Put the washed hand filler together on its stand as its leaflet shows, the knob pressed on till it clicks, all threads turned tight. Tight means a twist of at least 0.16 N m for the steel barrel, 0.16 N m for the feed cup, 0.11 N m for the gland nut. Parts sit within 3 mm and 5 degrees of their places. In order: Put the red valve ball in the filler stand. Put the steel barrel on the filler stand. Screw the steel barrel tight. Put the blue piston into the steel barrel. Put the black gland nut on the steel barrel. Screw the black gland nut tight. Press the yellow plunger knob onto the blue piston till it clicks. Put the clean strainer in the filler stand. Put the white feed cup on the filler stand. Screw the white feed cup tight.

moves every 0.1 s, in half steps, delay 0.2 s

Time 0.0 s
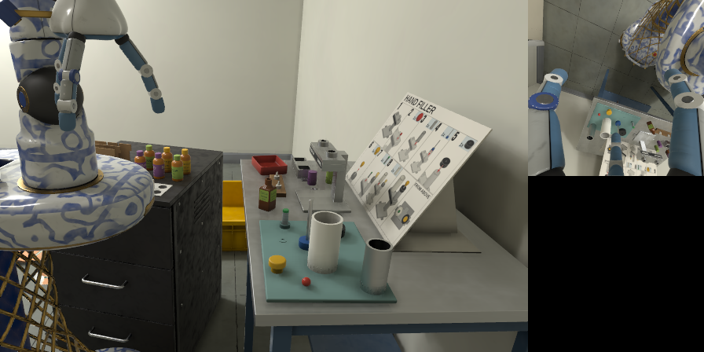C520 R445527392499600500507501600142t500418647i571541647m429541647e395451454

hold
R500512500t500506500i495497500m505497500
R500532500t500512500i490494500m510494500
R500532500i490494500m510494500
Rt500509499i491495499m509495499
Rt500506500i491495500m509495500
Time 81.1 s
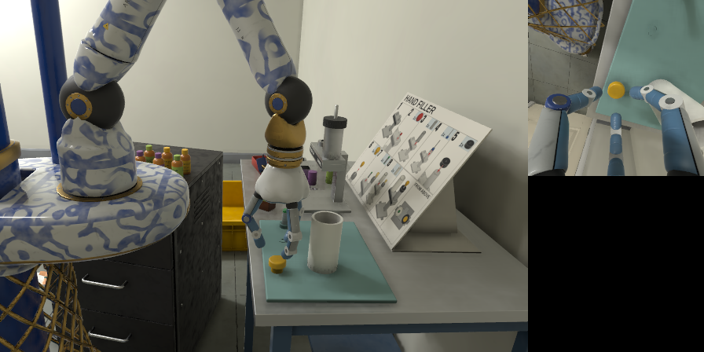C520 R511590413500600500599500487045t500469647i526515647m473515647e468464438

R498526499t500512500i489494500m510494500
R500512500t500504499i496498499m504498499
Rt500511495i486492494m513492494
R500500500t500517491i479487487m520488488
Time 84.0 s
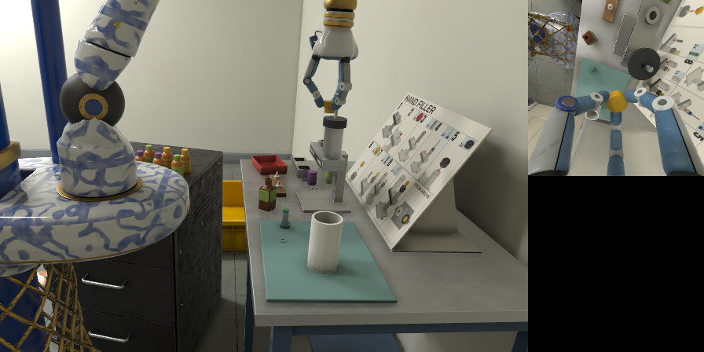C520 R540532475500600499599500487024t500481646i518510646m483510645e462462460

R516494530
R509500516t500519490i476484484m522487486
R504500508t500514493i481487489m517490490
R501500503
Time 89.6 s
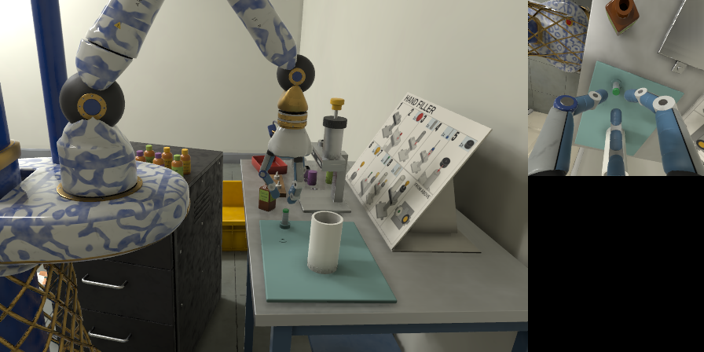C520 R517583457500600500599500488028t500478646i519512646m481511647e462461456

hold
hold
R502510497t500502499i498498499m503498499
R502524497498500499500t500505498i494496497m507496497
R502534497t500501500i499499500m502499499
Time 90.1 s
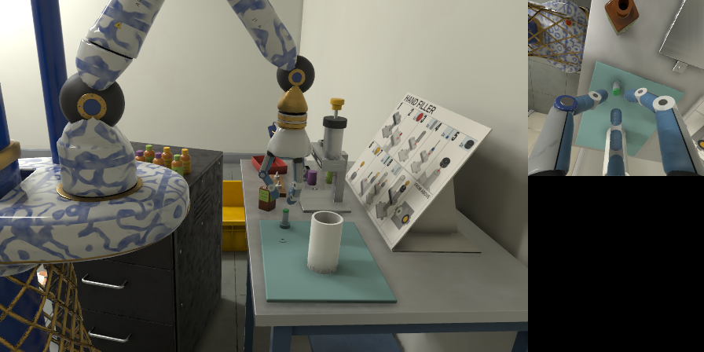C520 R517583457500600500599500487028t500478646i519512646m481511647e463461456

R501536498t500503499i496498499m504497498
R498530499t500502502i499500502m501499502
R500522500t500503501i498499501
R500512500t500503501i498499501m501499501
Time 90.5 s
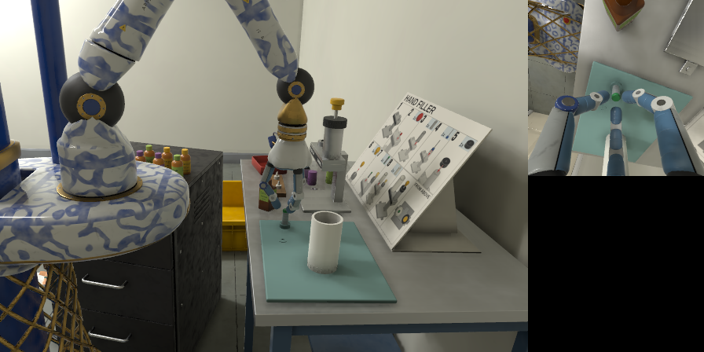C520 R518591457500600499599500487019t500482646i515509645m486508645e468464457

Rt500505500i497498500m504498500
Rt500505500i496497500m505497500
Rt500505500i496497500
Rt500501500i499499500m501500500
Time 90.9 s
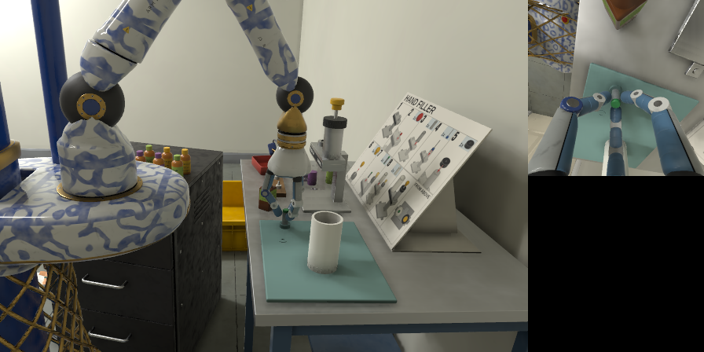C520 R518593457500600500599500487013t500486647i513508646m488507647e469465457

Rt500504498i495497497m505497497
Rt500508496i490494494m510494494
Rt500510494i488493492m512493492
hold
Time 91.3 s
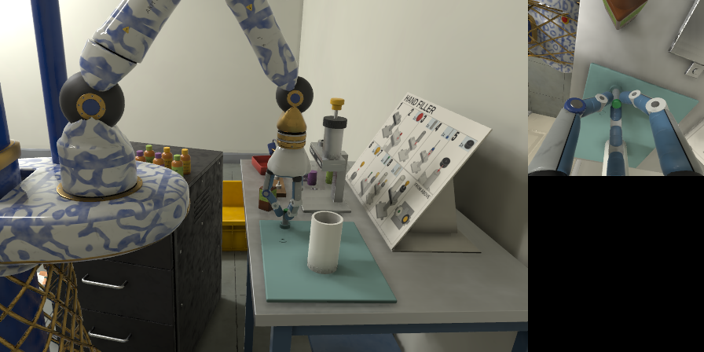C520 R518593457500600500599500487009t500488647i512507646m490506646e469465457

Rt500509495
R500496500i489494494
R500478500501494498500m511494494
R497456505501488498500
R490432525500482500500
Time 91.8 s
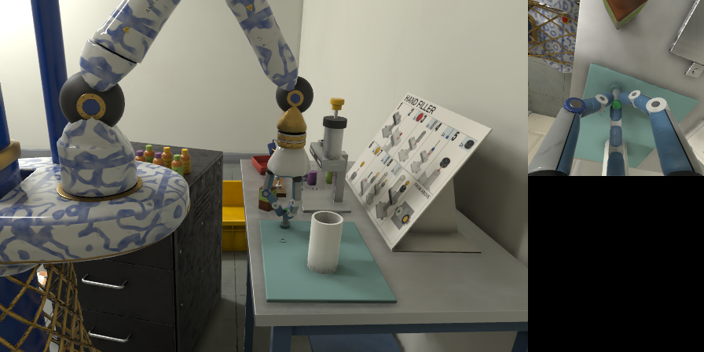C520 R518592457500600500599500488009t500488646i512507646m490506646e467464457

R485416548499478502500
R475418572499474502500
R470426593500470500500
R479434606502470501500
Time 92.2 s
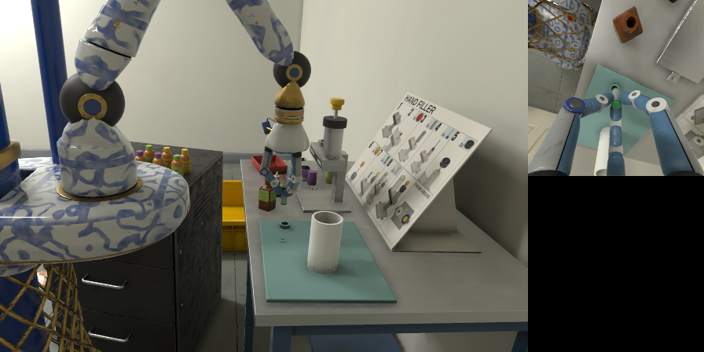C520 R514575466501600500600499505009t500488646i512507646m490506646e454457456

R492440611501470503500
R518448604501470503500
R545454598502470501500
R575460582502470501500
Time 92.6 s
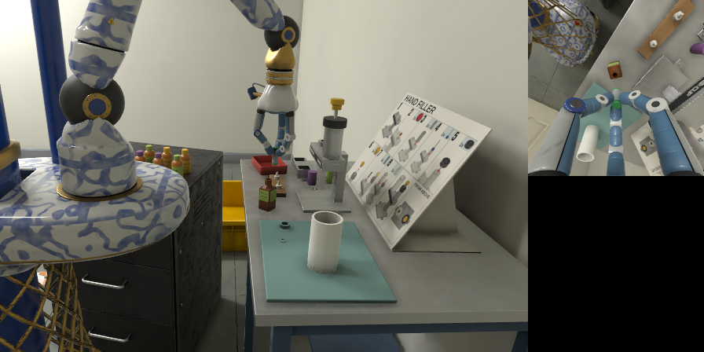C520 R513561489501600500596500528009t500488646i512507646m490506646e450456460

R596466565502472501500
R603474548503472499500
R596480534501476498500
R570488521501482498500
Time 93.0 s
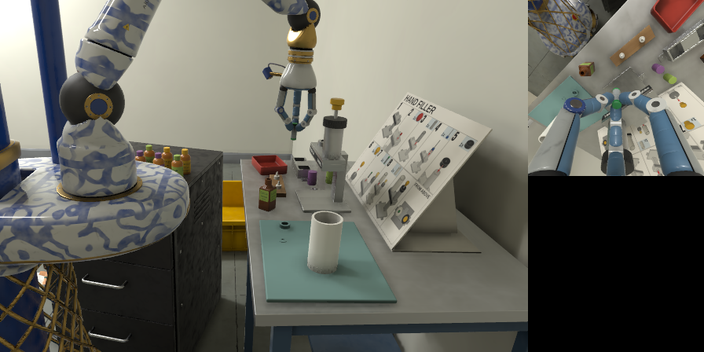C520 R529554503500600500589501546009t500488646i512507646m490506646e464465468

R544494513501488498500
R524496507
R512498503501498498500
hold
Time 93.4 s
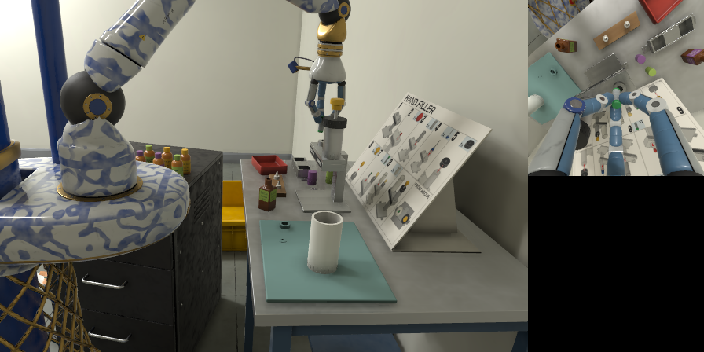C520 R542551508500600500583500556009t500488646i512507646m490506646e473472471

R501500498501500498500
hold
hold
hold
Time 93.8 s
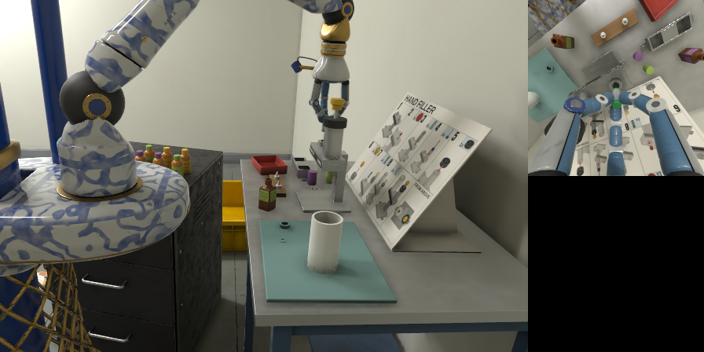C520 R543551508500600500583500556009t500488646i512507646m490506646e473472471

R500502500
R500506500
R501510498
R499512497
R499512497
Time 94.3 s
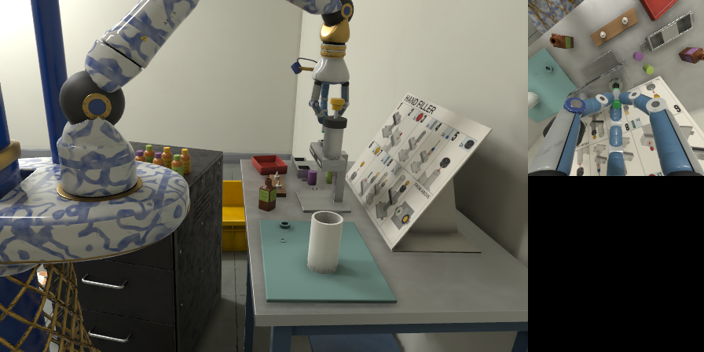C520 R544552508501600500583499556009t500488646i512507646m490506646e473472471

R498510499
R500510500
R500510500
R500510500
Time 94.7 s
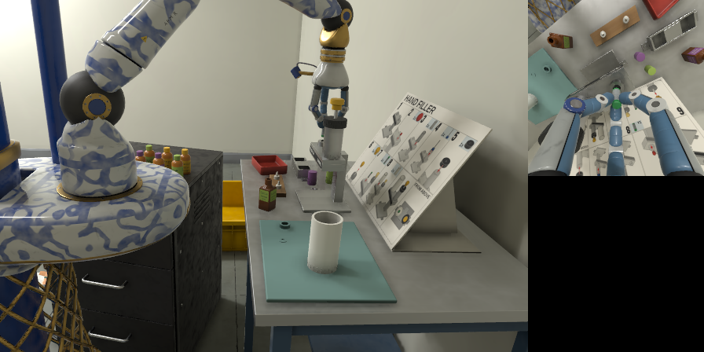C520 R543555507500600500583499556009t500488646i512507646m490506646e473472471

R500510500
R500510500
R500510500
R500510500
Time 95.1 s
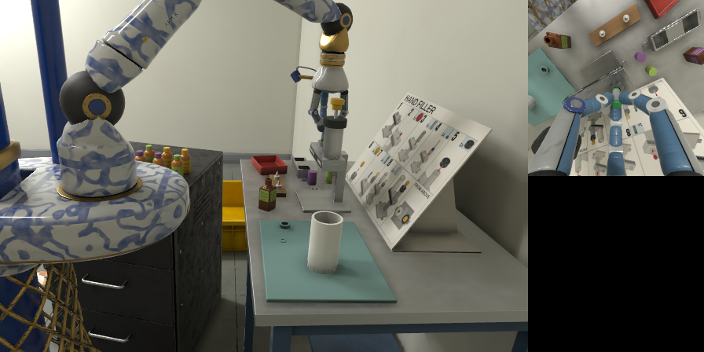C520 R543557508500600500583499556009t500488646i512507646m490506646e474473472

R500510500
R500510500
R500510500
R500510500
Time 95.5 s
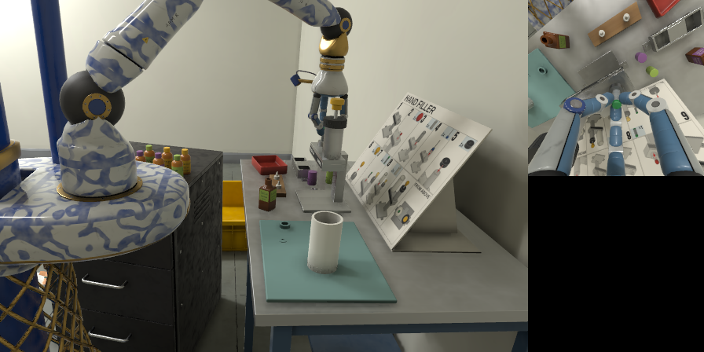C520 R543560508501600500583499556009t500488646i512507646m490506646e474473472

R498510499
R498510499
R500506500
hold
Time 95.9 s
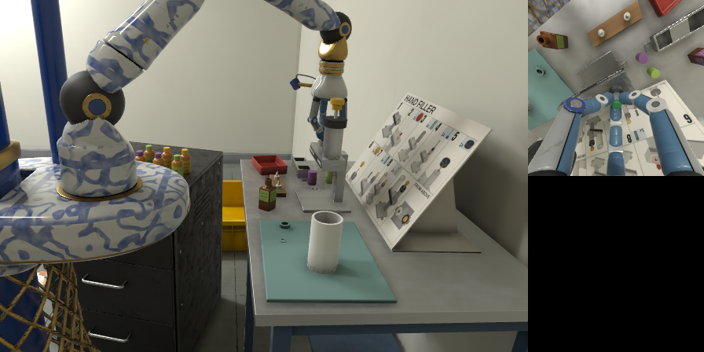C520 R543562508501600500583499556009t500488646i512507646m490506646e475474472

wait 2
Rt500504498i494497497m506497497
Rt500501500i499500500m501500500
Rt500499500i501500500m499500500
Rt500498500i501501500m499501500
Rt500498499i502501499m498501499
Rt500497499i502501499m498501499
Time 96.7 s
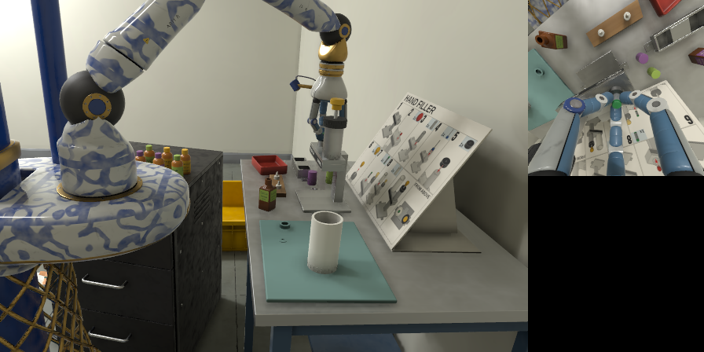C520 R543562508501600500583499556012t500486646i513508646m488506646e475474472

Rt500497500i503502500m497502500
Rt500497501m496502501
Rt500497501m497502501
hold
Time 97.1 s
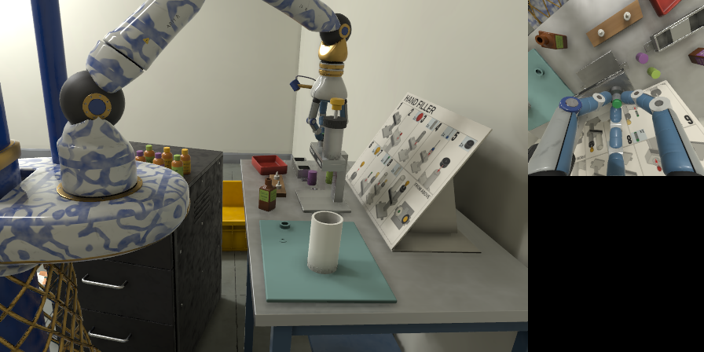C520 R543562508501600500583499556017t500483646i515509646m486508646e475474472

R500488500
R500466500m499501500
R499438497t500494500i505503501m495503500
R498408492t500489500i510505501m490506500
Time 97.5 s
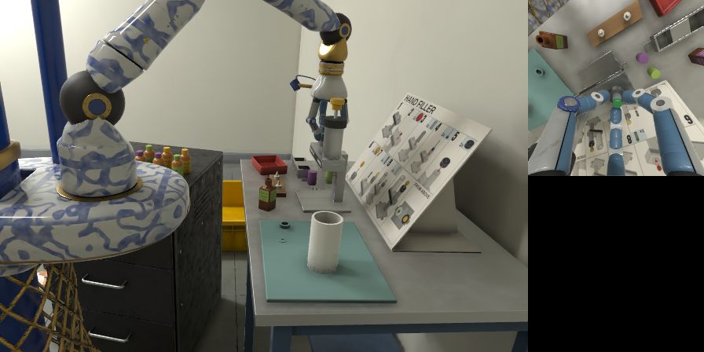C520 R543560508500600500583499556021t500481647i516510646m484509647e474473472

R497392479t500484500i514508500m486508500
R498392464t500483500i516509500m484509500
R494406445t500486500i514508500m486508500
R491426424t500491500i509505500
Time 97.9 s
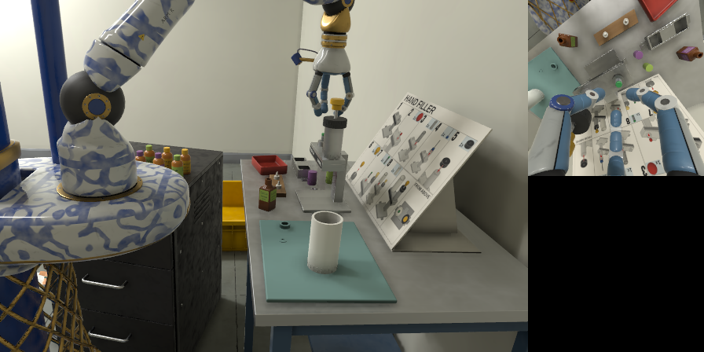C520 R543540504501600501583499556046t500468647i526515647m474515647e470468468

R489452403499500502500
R488480386
R487506377
R486526375
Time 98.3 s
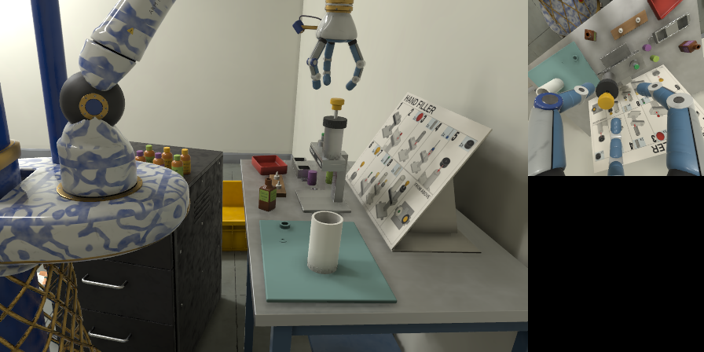C520 R541526486501600501583499556070t500457647i537521647m463521647e463462458

R486540379
R488550383
R487560387
R488568390
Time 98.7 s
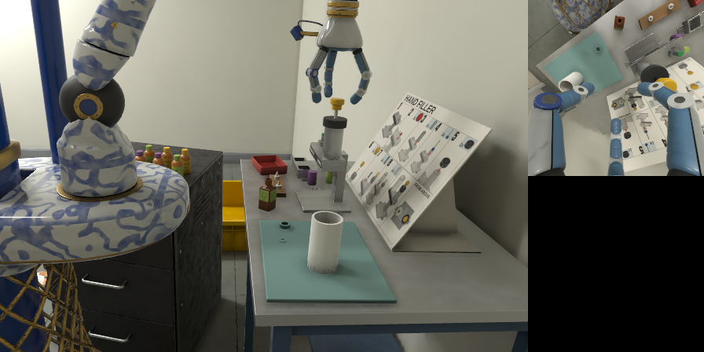C520 R538533459500600501583499556071t500457647i537522647m462522647e458458450

R489574396
R489578398
R490582408
R491582421
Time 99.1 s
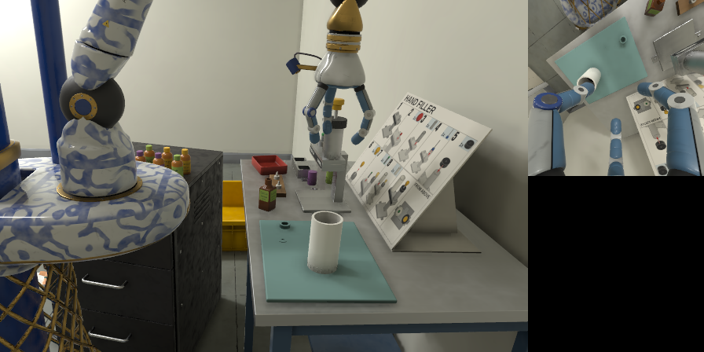C520 R535551432500600501582500557071t500456647i538522647m462522647e460459443

R492570444e527516489
R496550471
R498530489
R499514494
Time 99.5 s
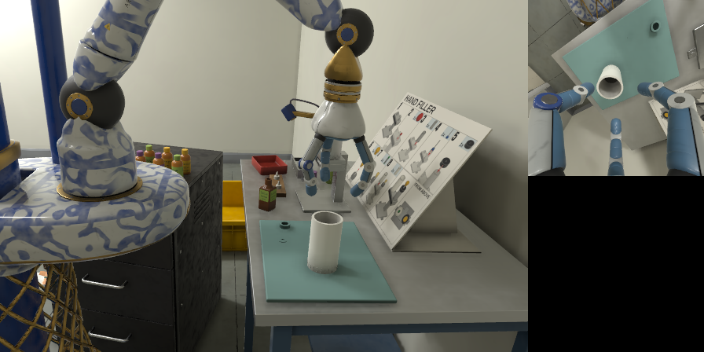C520 R533565420499600501582500557071t500456647i538522647m462522647e466463440

R499504497
hold
R500500500
hold
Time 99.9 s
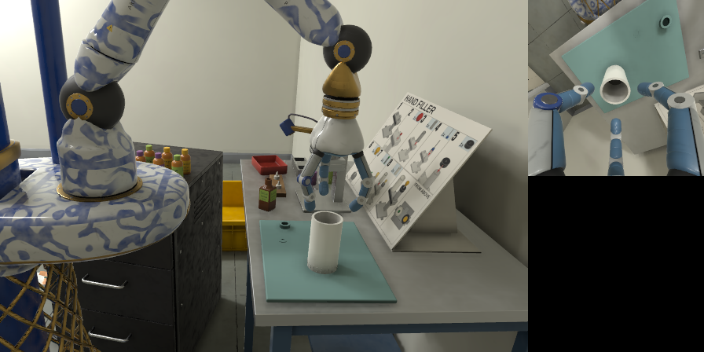C520 R533568419500600500582500557071t500456647i538522647m462522647e467463440

hold
R501512498498500499500t500503500i497498500m503498500
R499526497t500507499i492496499m508496499
R498536499t500501500i499500500m501500500
R500540500t500502500i499499500m501499500
R500534500t500504500i496498500m503498500
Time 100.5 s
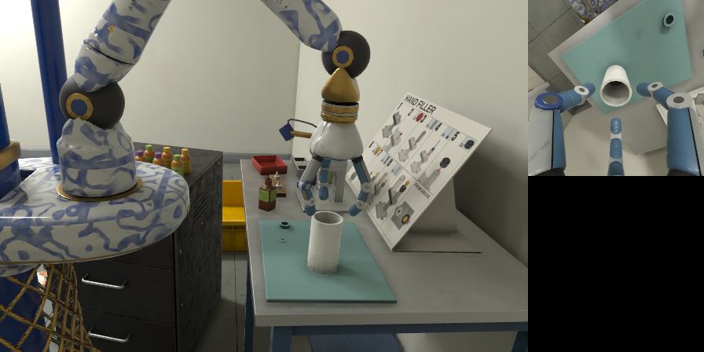C520 R533573419500600500582500557061t500461646i533519646m467519646e469465439

R500524500i496497500
R500512500t500505500i496498500m504498500
Rt500505500i496498500m504498500
Rt500501500i498499500m502499500
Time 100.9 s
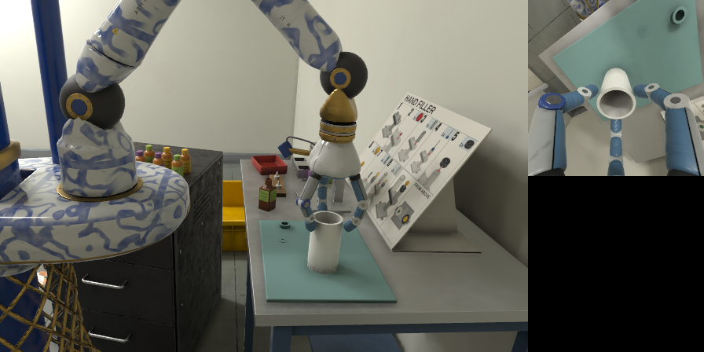C520 R533579419500600500582500557056t500464646i531518646m469518646e472466439

Rt500507498i490494497m509494497
Rt500513495i482489493m517490493
Rt500517494i478487491m521488491
hold
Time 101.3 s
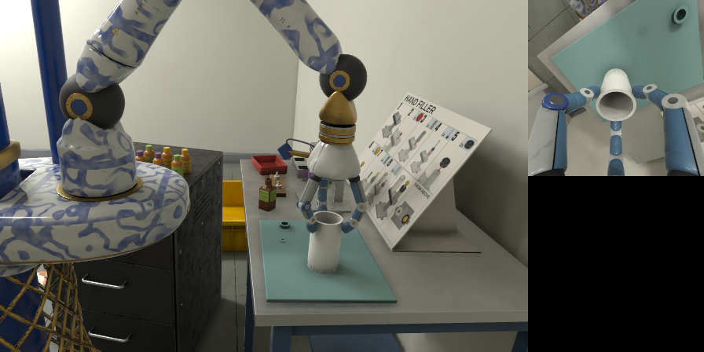C520 R533579419500600500582500557050t500467646i529517646m471516646e472466439

hold
R497480505501488498500
R491462513501472498500
R475448534500454500500
R459442557499440502500
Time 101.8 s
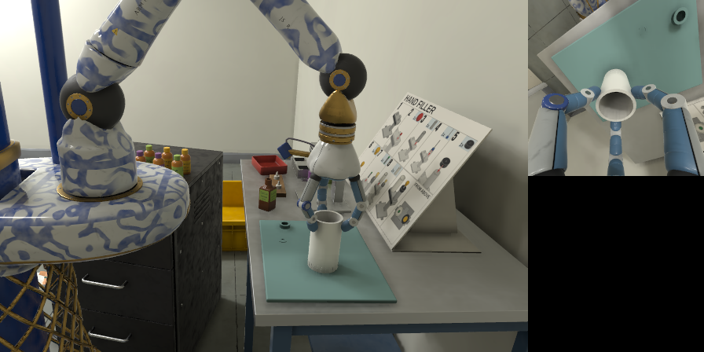C520 R533576419501600500578499562049t500467646i529516646m471516645e469464439

R449442574500430500500
R446444587500424500500
R448448595500422500500
R451452600501420503500
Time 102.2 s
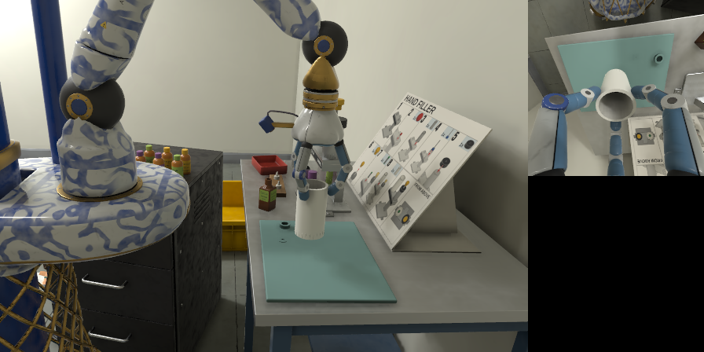C520 R523564433501600500541500591049t500467646i529516646m472516645e453456443

R464452603501420503500
R476454607501422503500
R491454610502422501500
R507456611502422501500
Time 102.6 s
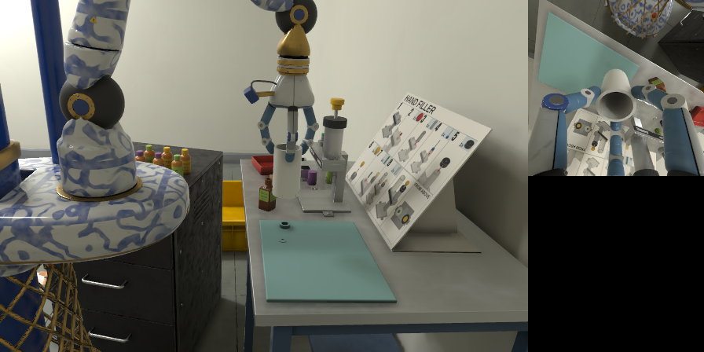C520 R514552458501600499475501597049t500467646i529516646m472516645e442453447

R523460608502420501500
R537462605502420501500
R547462602502422501500
R552466598503424499500m520490492
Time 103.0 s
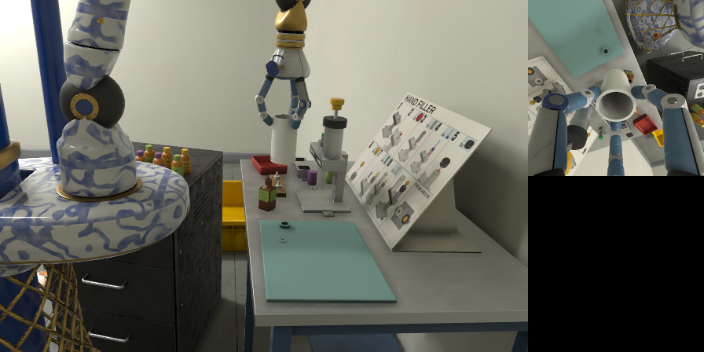C520 R517544479500600500429501571049t500467646i529516646m472516645e448455451

R554470588503430499500
R551474574503438499500
R539484553503454499500
R524492533501470498500
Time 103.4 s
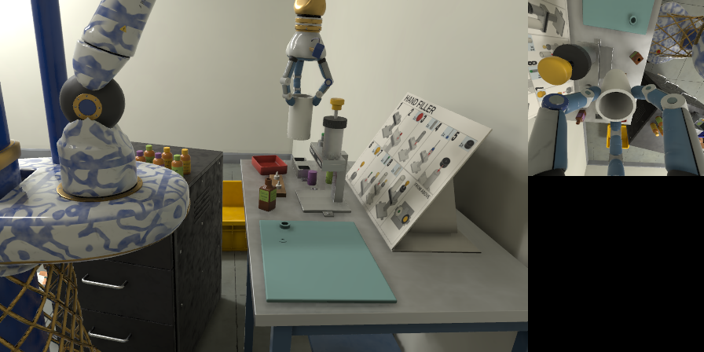C520 R530536501499600500401499517049t500467646i529516646m472516645e463462457

R512494515501486498500
R505496506
hold
hold
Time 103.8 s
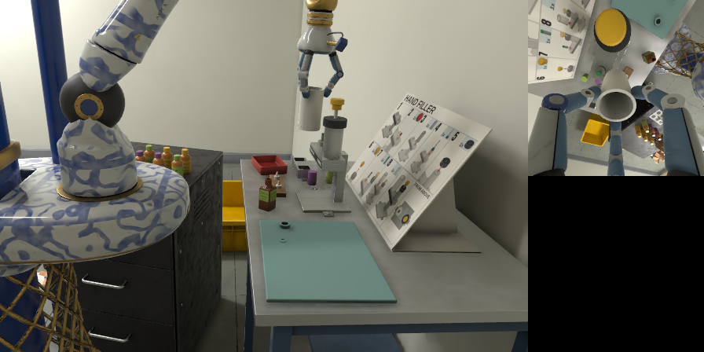C520 R533535506499600500400499503049t500467646i529516646m472516645e468465459

hold
hold
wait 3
R513500502
R528500502503500499500
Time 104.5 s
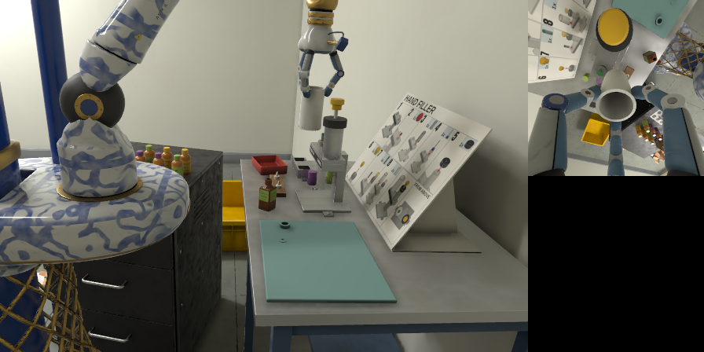C520 R534535506500600500400500503049t500467646i529516646m472516645e468465459

R537506503
R538510504503500499500
R533520505504500501500
R522528503
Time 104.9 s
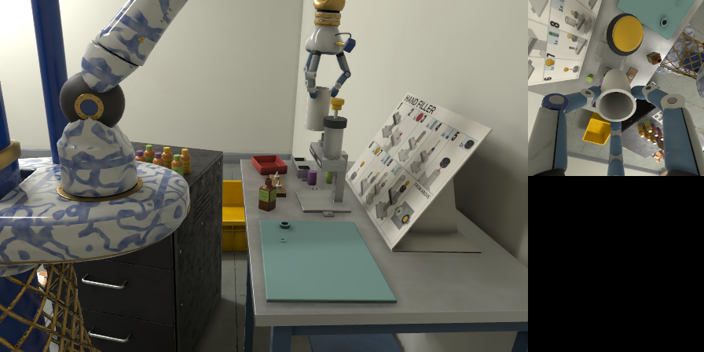C520 R540536506500600502400499503049t500467646i529516646m472516645e474469461

R510528500
R503522499
R501514496
R500510493
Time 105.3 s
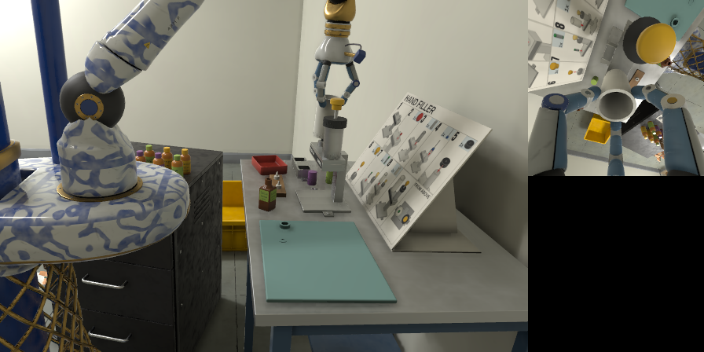C520 R544542507499600503400499503049t500467646i529516646m472516645e477472461

R499504497
R499502502
R499502504m520491493
R498502506
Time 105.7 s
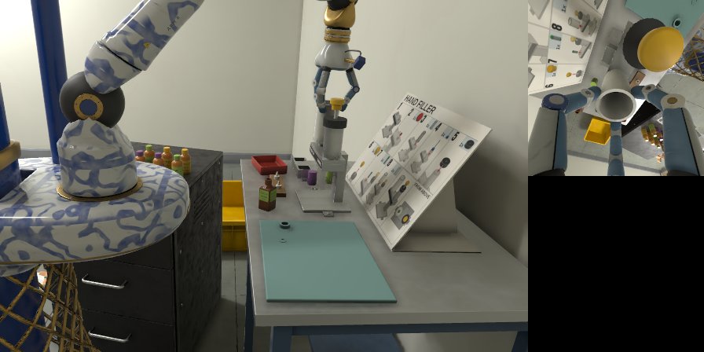C520 R544543506499600503400499503049t500467646i529516646m472516645e477472461

R498502506498500499500
R498504506496500499500
R499504504494500498500
R501506503494500498500
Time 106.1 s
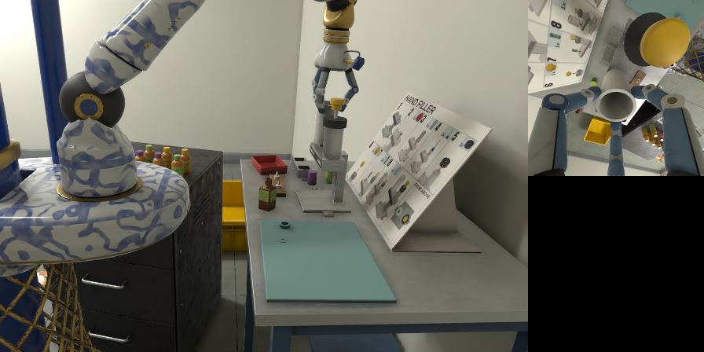C520 R544544508499600502400499503049t500467646i529516646m472516646e477472462

hold
hold
hold
R501502498500528500500t500513496i481488492m519491493
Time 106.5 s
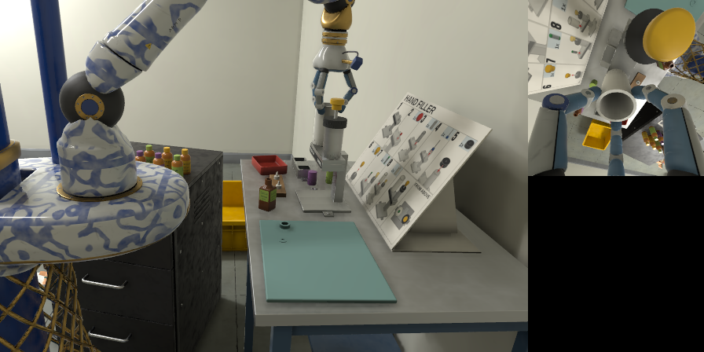C520 R543545508500600499400500503049t500468646i529517646m472517646e477473463

R501502498500558500500t500512496i482489493m517491494
R501502498500586500500t500511496i483490493m516492494
R501502498500606500500t500510497i484491494m515492495
R501502498500616500500
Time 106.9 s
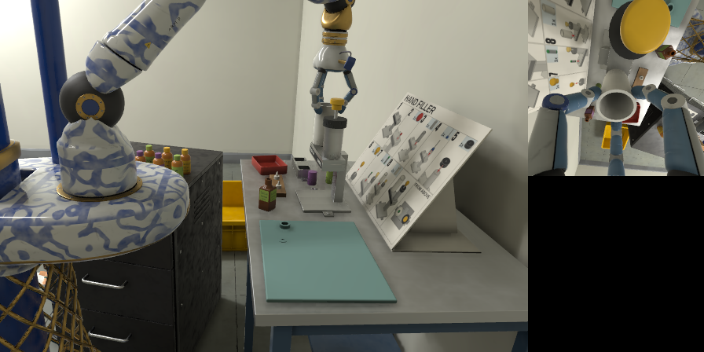C520 R543545508500600500414500551050t500468646i529517646m472517646e476472464

R501502498500618500500i484491494m514492495
R500502500499618502500t500509497
R500502500499618502500e489498524
R500502500500616500500
